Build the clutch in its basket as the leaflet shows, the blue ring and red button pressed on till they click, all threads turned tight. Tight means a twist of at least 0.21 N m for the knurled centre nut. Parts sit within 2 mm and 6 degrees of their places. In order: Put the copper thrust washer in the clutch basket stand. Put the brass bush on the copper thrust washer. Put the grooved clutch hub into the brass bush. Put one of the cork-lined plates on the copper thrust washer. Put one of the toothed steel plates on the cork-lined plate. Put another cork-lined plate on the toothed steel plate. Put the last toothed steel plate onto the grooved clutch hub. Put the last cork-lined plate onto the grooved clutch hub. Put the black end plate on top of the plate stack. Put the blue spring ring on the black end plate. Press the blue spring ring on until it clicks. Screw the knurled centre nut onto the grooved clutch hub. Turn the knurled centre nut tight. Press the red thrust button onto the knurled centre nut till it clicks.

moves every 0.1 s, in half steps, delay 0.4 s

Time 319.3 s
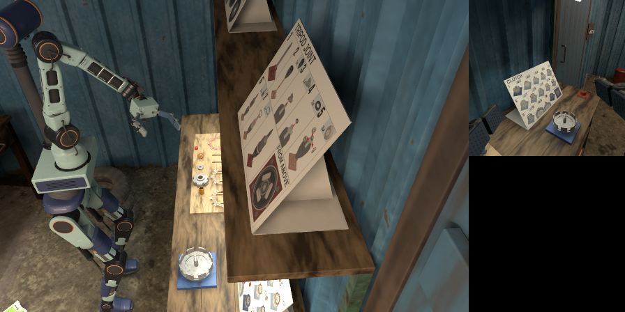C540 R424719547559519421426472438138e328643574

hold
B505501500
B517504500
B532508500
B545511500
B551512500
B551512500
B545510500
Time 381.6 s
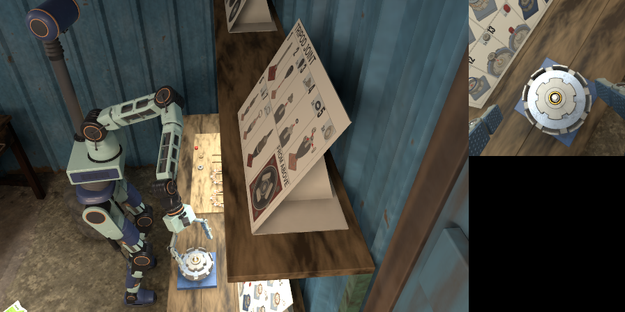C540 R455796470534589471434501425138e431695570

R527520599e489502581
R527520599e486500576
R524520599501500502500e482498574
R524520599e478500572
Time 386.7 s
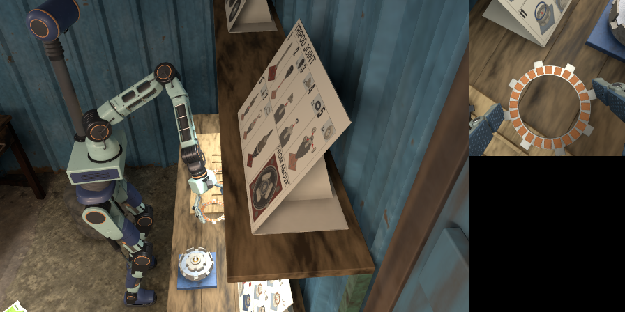C540 R468804511529592474432500427133e426693602

R473478393e510506417
R474480398e506508417
R475488399499500498500e503514417
R477502407e502520420
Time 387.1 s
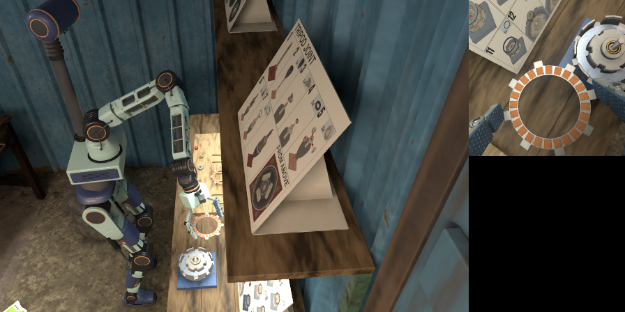C540 R462800491529592474432501426133e430694584

R484526436e504528440
R492548469
R497550492
R500538500
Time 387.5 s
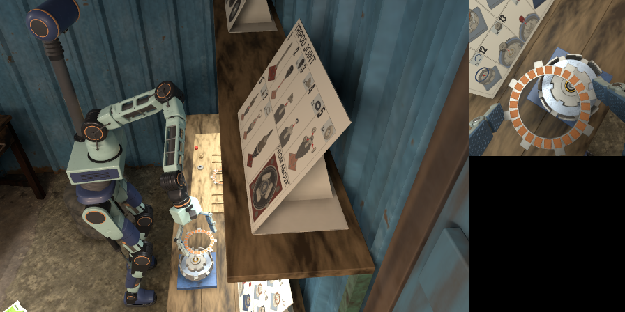C540 R456797469530592474433501426133e431697566

R501522502
R500506500
hold
hold
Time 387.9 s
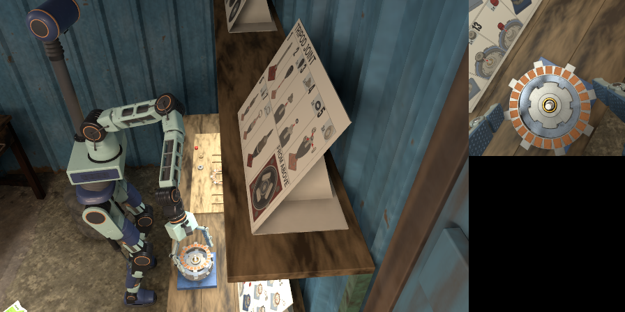C540 R455806463530592474433501426133e432702560

R500504500
R498510501
R498514501
R498516501
R500518500
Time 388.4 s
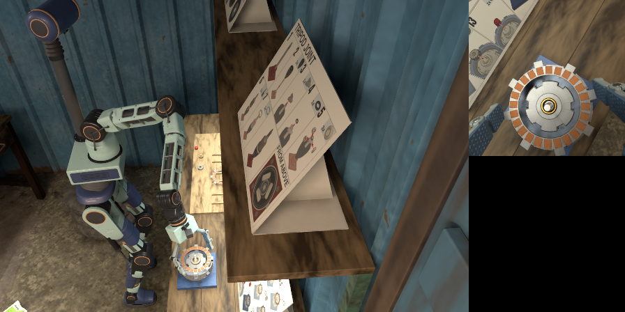C540 R455808463530592473433500426133e432703560

R500518500
R500516500
R500514500
R500508500
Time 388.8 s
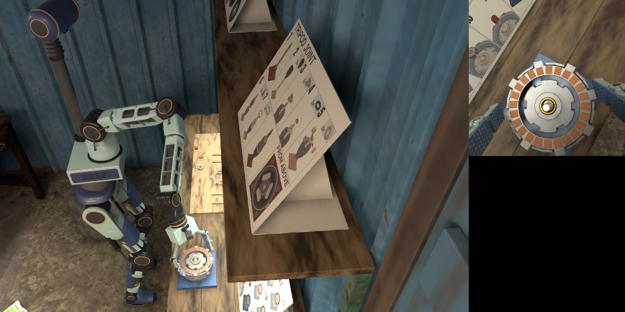C540 R454811463530592473433501426133e433705559

hold
hold
R501502502500500500510
hold
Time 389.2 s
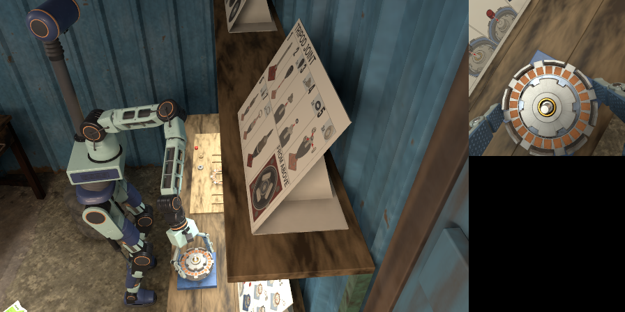C540 R454814463530592473433500426133e433706558

hold
hold
hold
hold
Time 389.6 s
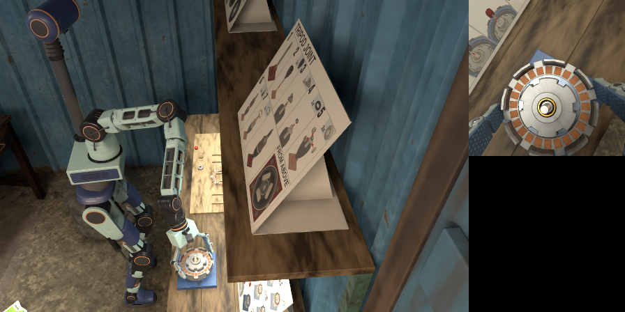C540 R455815463530592473433501426138e433707558

R500480500
R500458500
R501438504e493468519
R502430511500498500486e492464524
R513438537501494502500
R522454562501490502500
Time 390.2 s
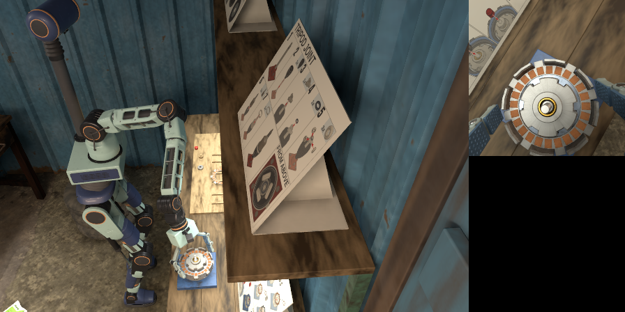C540 R455812463530591473433501426138e432704559

R529480584501484502500
R532500596501482502500
R534508600501482502500e495488568
R534510600501482502500
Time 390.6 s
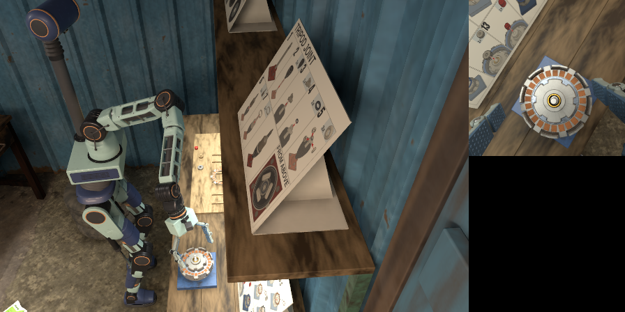C540 R457797471531592475436501423124e430695568

R533510601501484502500
R532510599501484502500
R533508601501482502500e486492559
R535508601503482501500e485494560
